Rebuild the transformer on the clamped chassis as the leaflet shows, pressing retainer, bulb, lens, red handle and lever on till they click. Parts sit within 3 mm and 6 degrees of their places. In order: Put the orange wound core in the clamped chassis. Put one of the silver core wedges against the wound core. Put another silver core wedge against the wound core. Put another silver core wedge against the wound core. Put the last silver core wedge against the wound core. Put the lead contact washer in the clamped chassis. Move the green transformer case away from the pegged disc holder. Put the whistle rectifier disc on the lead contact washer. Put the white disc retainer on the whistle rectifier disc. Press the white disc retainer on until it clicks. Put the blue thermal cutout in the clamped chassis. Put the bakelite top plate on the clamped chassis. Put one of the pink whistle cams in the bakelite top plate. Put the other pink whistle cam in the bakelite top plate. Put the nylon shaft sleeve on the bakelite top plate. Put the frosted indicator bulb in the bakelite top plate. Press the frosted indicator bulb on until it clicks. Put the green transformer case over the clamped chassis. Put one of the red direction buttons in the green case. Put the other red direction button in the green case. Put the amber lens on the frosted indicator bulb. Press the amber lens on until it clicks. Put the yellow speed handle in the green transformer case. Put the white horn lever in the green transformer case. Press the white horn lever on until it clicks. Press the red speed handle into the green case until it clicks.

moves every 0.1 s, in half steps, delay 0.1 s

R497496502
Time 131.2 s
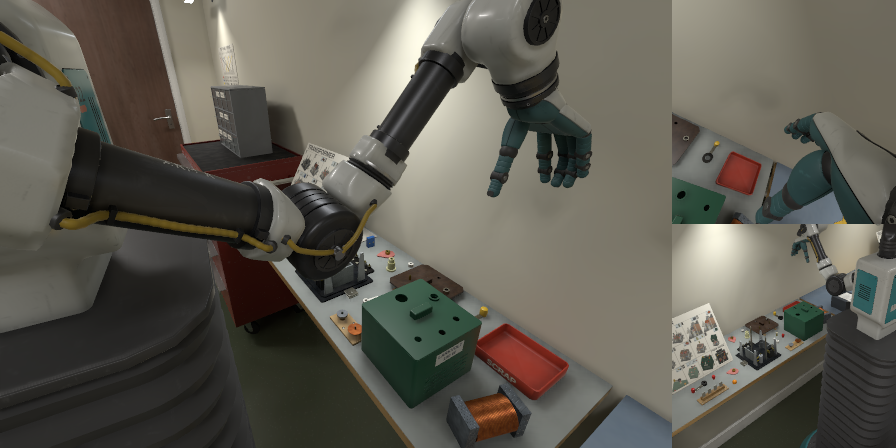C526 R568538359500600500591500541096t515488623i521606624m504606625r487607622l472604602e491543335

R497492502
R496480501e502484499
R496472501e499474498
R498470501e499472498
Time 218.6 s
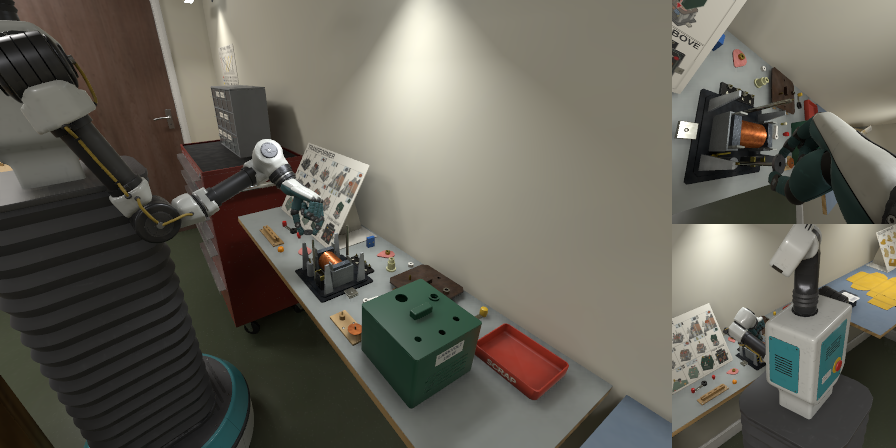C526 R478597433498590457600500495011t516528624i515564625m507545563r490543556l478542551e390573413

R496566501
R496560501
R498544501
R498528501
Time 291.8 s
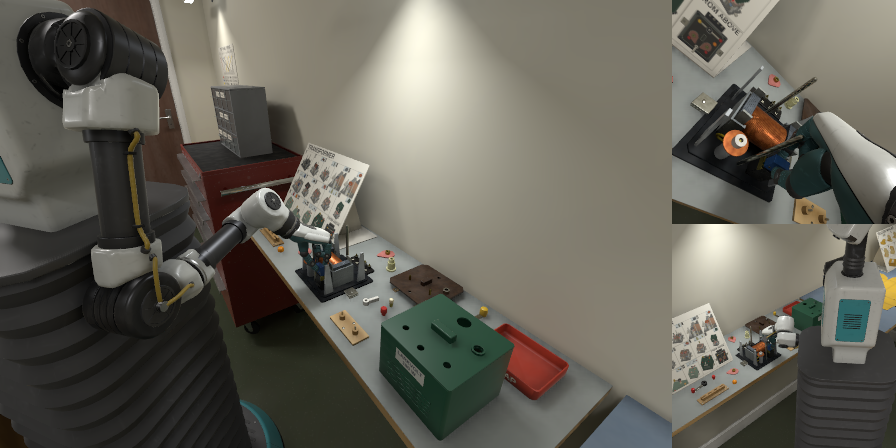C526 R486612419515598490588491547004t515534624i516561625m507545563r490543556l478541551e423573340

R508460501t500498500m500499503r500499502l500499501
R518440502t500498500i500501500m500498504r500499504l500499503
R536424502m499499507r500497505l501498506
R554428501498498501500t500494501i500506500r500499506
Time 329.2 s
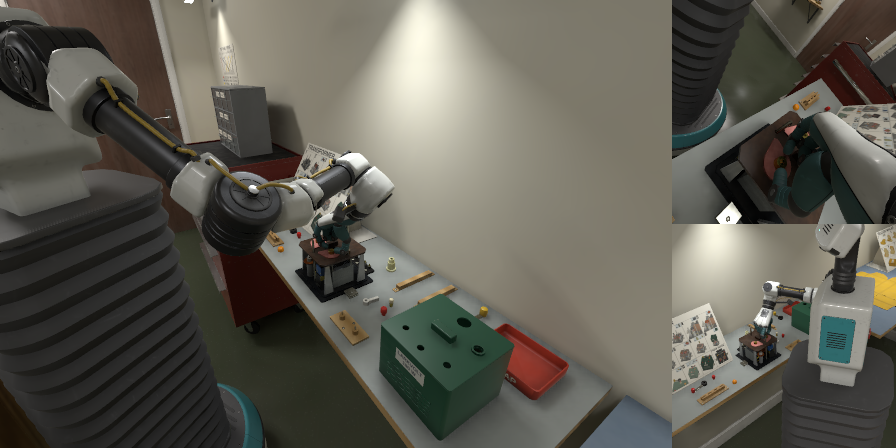C526 R494604423497600504420496560011t518528606i518564608m506544564r490542556l478542552e463544352

R498460514500506500500m500500506r500499506l500499504
R495468513m500500506l500500502
R497480510t500499500r500499504l500500502
R498490504500502500500r500499503
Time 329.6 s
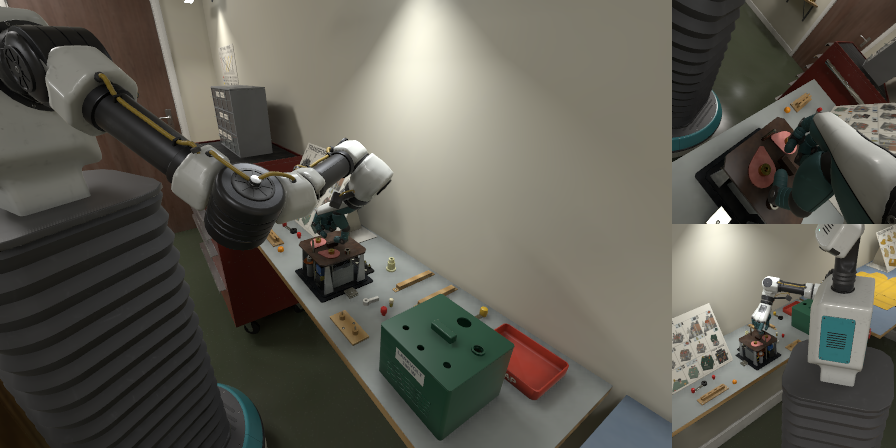C526 R494597425497600504422496562013t517527606i517567608m506544573r490540563l478540556e465540351

R498496501m500500501r500500502l501500502
Rr500500502
hold
Rl500500501 B501498496
B505494484
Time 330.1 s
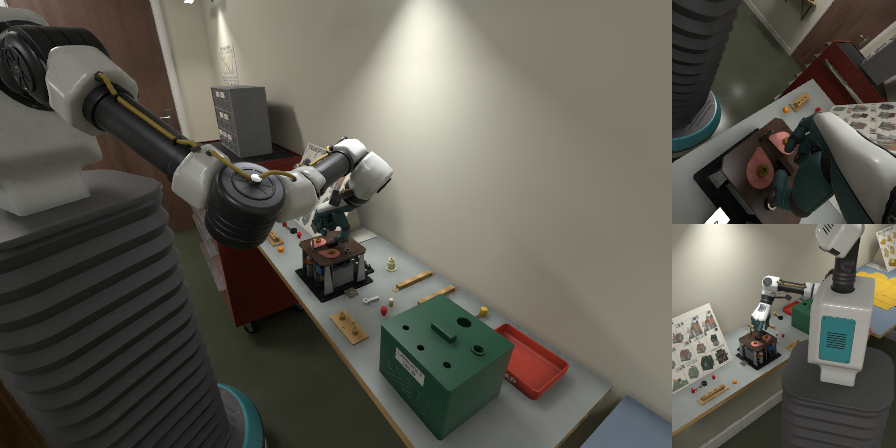C526 R494597425497600504422495563014t517527606i517567608m506544574r490540566l478540558e466540351

Rl500499501 B510487467
B515480450
B518474439
B520471432
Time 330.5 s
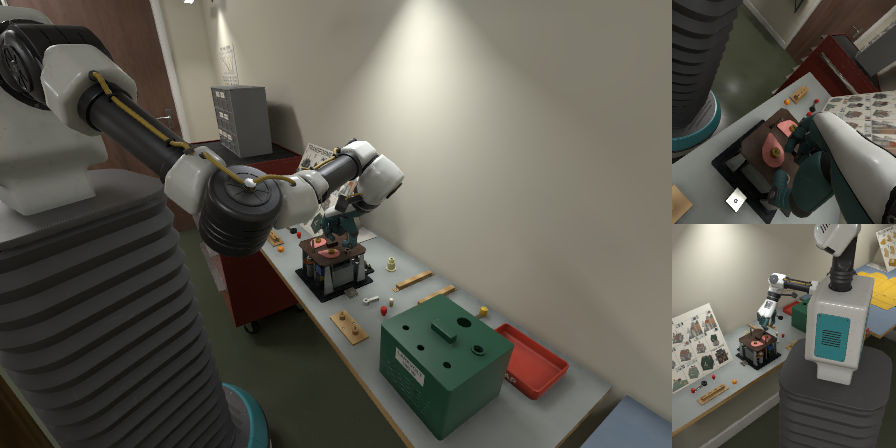C526 R501596415498600504428496569014t517527606i517567608m506544574r490540566l478539559e467540343

Rl501500500 B519471432
B518474435
B515478446
B511485461
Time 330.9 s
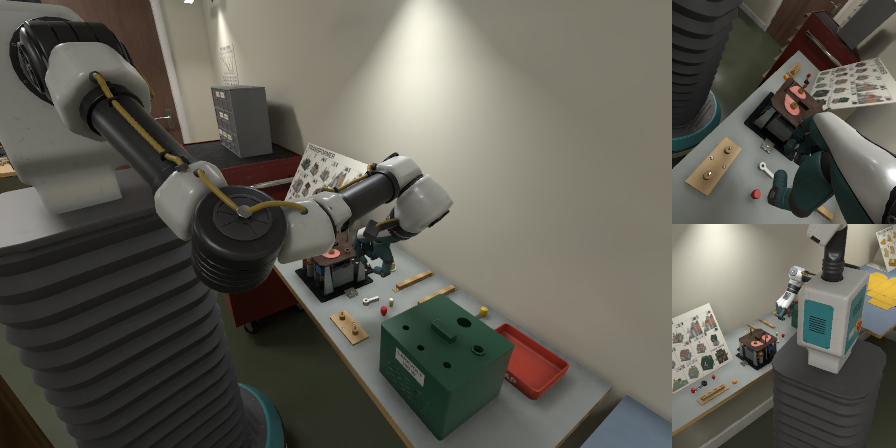C526 R518597388498600504443495582014t517527606i517567608m506544574r490540566l479539559e469540324

B506491479
hold
hold
hold
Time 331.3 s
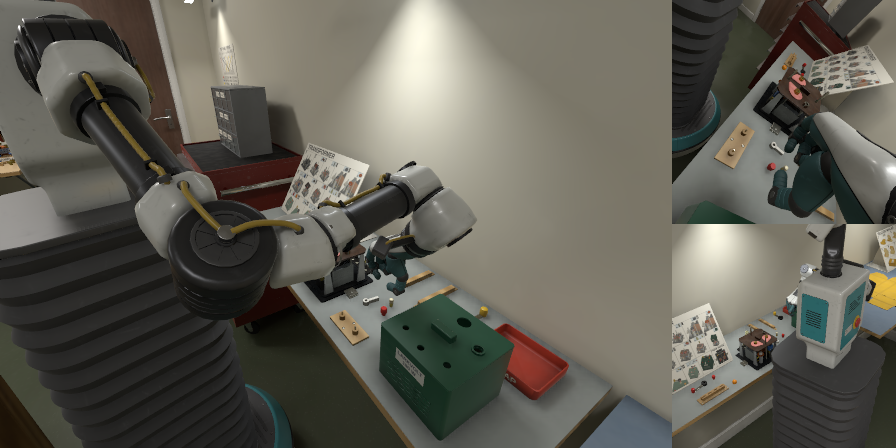C526 R521597377499600505449495586014t517527606i517567608m506544574r490540566l479539559e469540316

hold
hold
R504504517500506500500
R507508537500512500500
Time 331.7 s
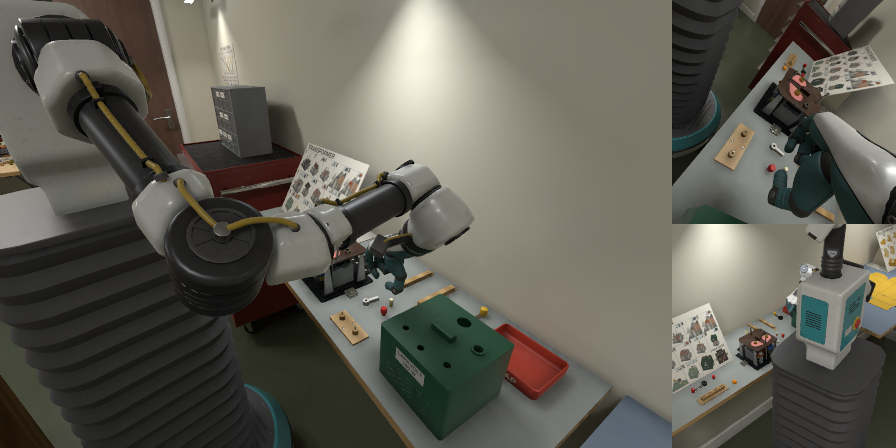C526 R521597377499600504449496586014t517527606i517567608m506544574r490540566l479539559e469541317

R513518567497522500500
R519526589497532500500
R522532607497538500500
R525534612497540500500
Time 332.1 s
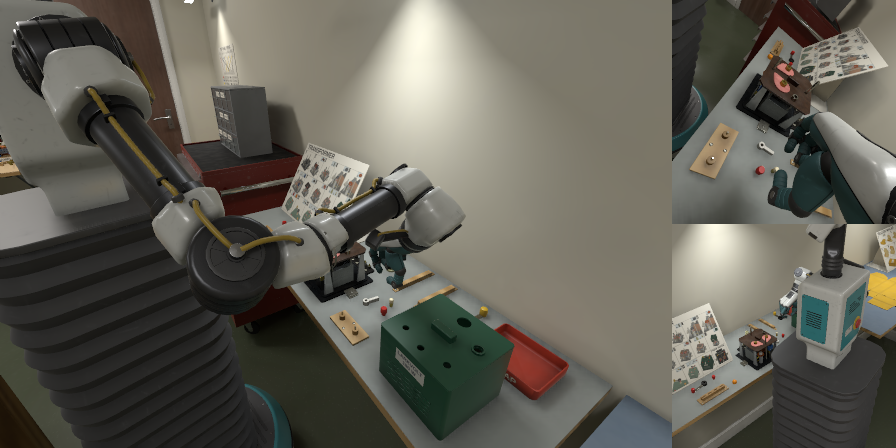C526 R524601389499600504462496592014t517527606i517567608m506544574r490540566l479539559e468550327

R528536615497540500500
R528536615496540498500
R527536614498542497500
R527536614499542498500
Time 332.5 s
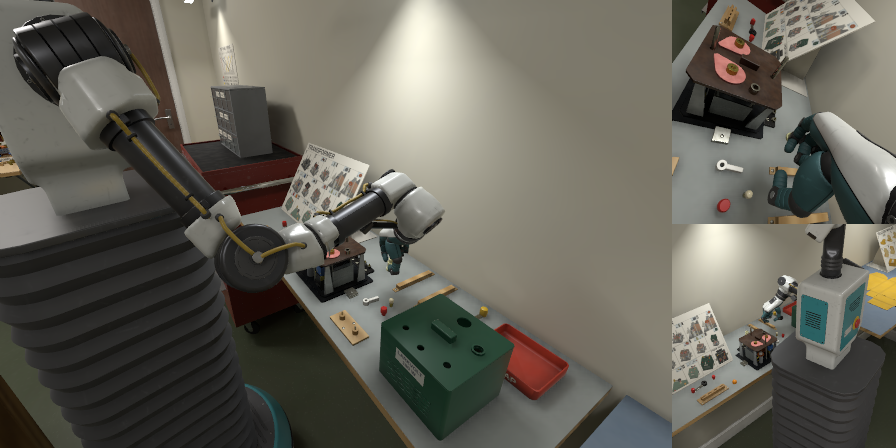C526 R530609414499600502492498600014t517527606i517567608m506544574r490540566l479539559e464562357

R528534608497540500500
R526532602497536500500
R518524578498528497500
R510514549498520497500
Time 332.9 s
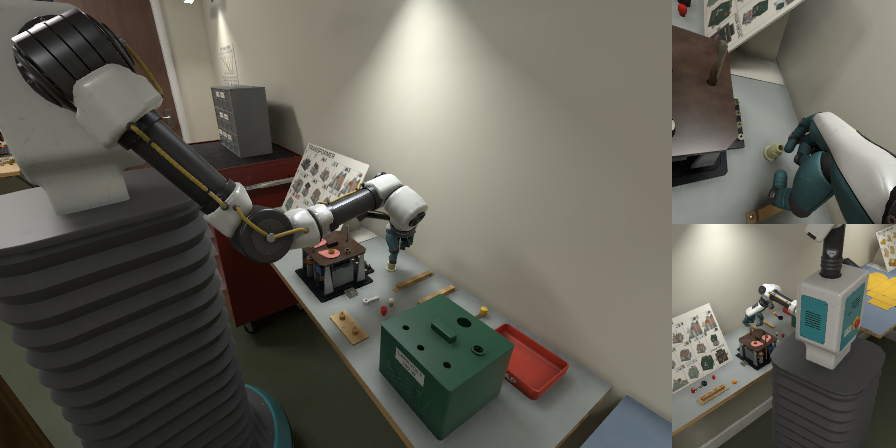C526 R536617435498600501518500598014t517527606i517567608m506544574r490540566l479539559e463561378

R505506521
R500500507
hold
hold
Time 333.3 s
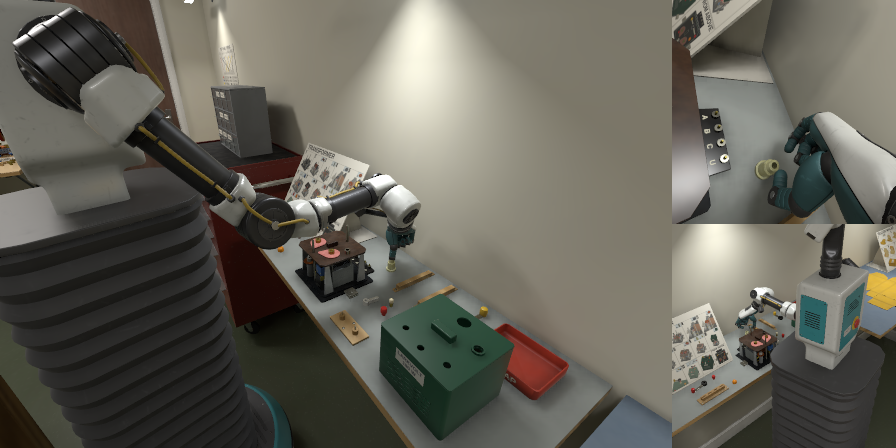C526 R537618440499600500524500597014t517527606i517567608m506544574r490540566l479539559e463560381

hold
hold
R497496500
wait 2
R496504498
R496512498
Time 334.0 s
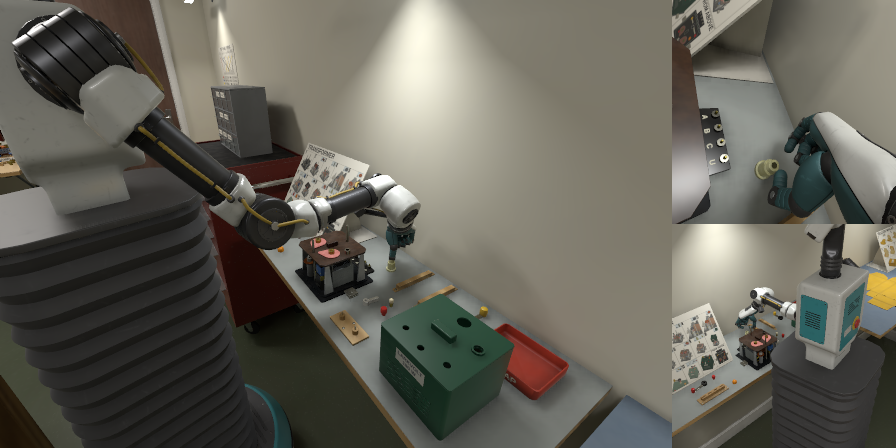C526 R537619440500600500524500597014t517527606i517567608m506544574r490540566l479539559e463560381

R496524498
R497528500t500505500i500495500
R497524500
R497516502i500495500
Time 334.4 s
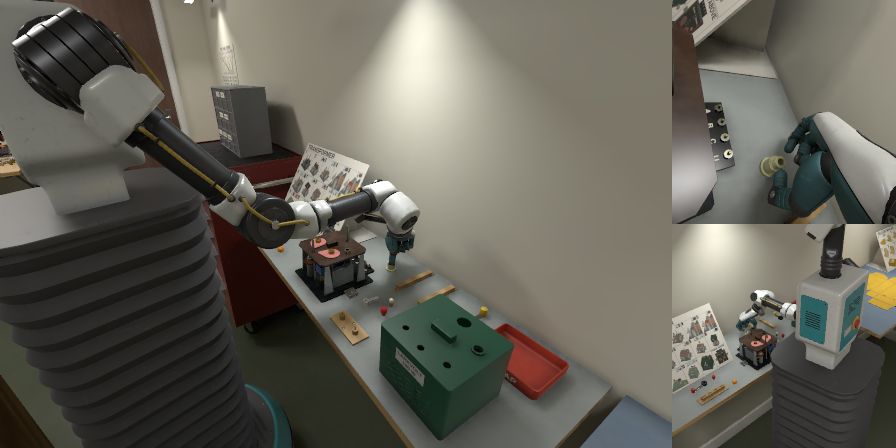C526 R537624439500600500524500597010t517529607i517564608m506544574r490540566l479539559e463560382

R497506502t500502500i501495500
Ri501495500
Rt500497500i501495500
Rt500501499i500498499
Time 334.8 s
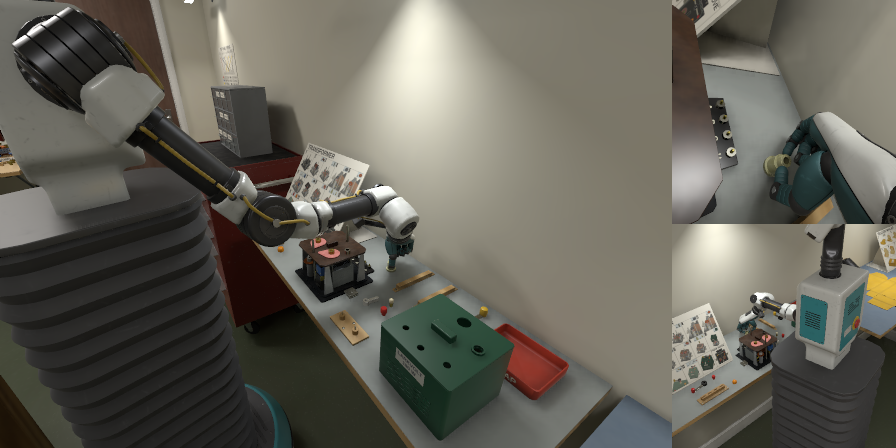C526 R537626439500600500524500597006t517531607i518559608m506544574r490540566l479539559e464560383

Rt501506497i500497497m500500498r500501498l500500498
Rt501510496i501494496m500500497r500500497
Rm500500497r500500497l501500497
R497494500t501509496i502491496m500500497r500500497
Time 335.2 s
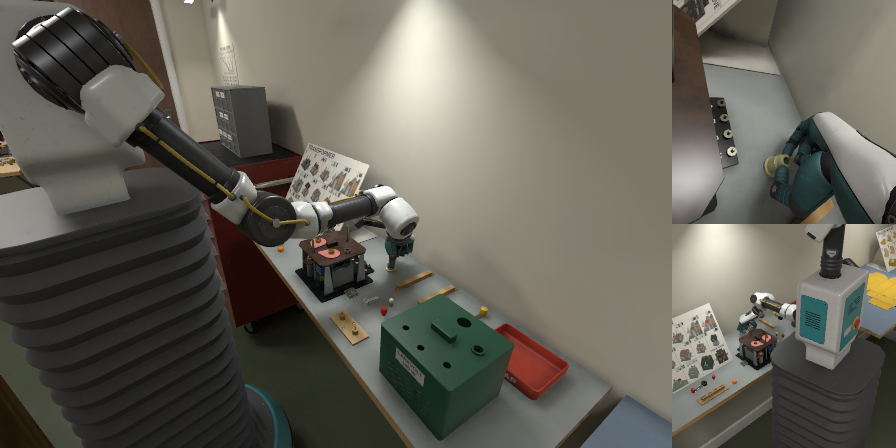C526 R537626439500600500524500597004t518532606i518559607m506544572r490540565l479539558e464560383

R497488500m500500497r500500497l501501498
R497482500m500500497r500500497l500500498
R498478501i501490495m500500497r500500497l500500498
R497480500
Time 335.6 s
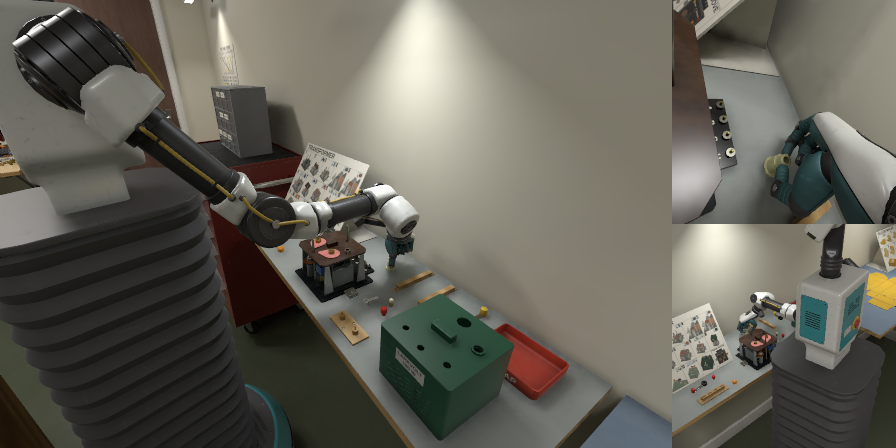C526 R537624439500600500524500597003t518533606i519559608m506544568r490540561l479540554e463560382

R497486500t501508496m500500497r500501497l500501498
R497492500
hold
Rt500505498i501493497m500501498r500501498l500501499
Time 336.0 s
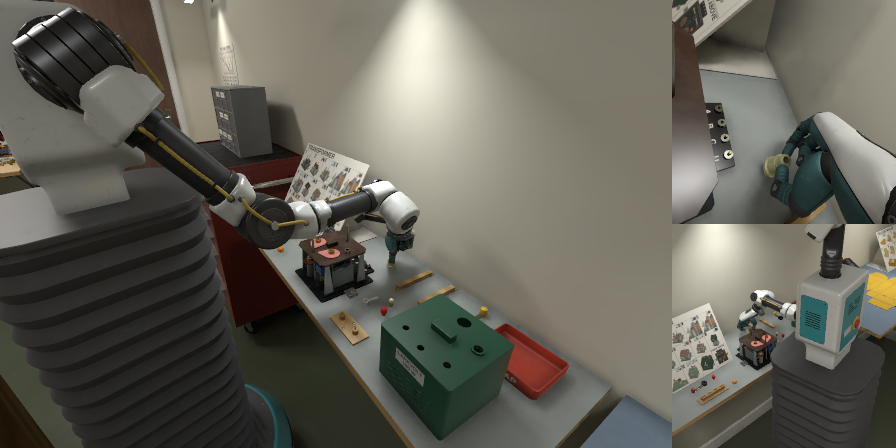C526 R537622439500600500524500597003t518533606i518559608m506544565r490541558l479540552e463560382

Rt500503499i501495498
R493488500r500502499
R486474500502498499500
R473452500502496499500m500500501
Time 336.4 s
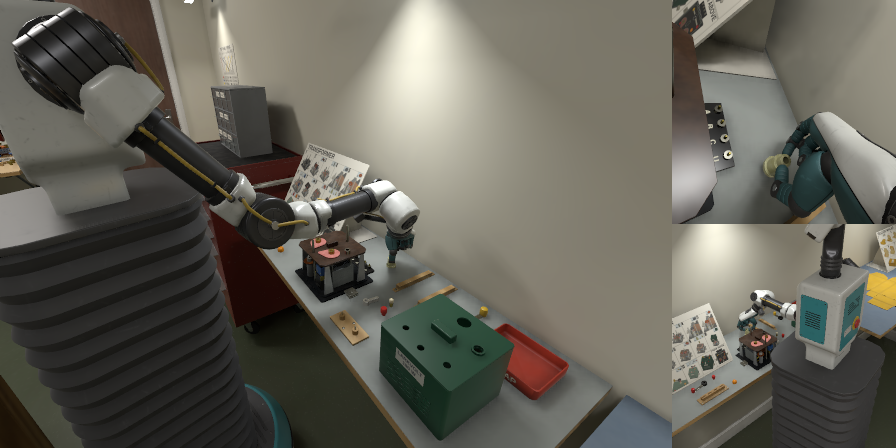C526 R536621439500600500524500597004t518533607i518559608m506545563r490542556l478541551e462561381

R460424499501492502500
R448404500501490502500
R444394501501490502500t500505498i501494497
R441394500501490502500t500506497i501493496m500500499
